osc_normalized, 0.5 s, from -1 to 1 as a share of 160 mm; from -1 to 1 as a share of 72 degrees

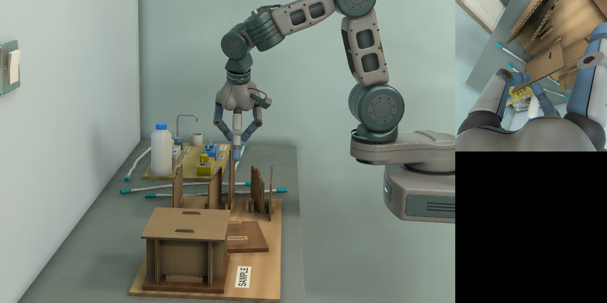R 549 11 193, 4 -32 -95, 99 10 1, 12, tips 0 -16 158, 124 0 138, 0 16 158, -124 0 138. Base. Camera 333 1872 651, 12 -96 -26, -99 -13 1

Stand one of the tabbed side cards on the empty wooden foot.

[-0.254, 0.172, -0.013, 0.011, 0.002, 0.101, 0.85, 0.000, 0.000, 0.000, 0.000, 0.000, 0.000, 0.000, 0.000, 0.000, 0.000, 0.000, 0.000, 0.000, 0.000, 0.000]
